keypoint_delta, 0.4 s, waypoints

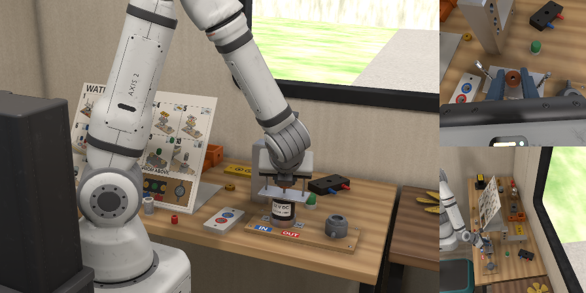R 153 443 1055, 11 67 73, 99 0 -14, 25. Base. Camera 566, 0 33 94, 100 -1 0

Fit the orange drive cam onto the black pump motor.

R500508499510499500489499503
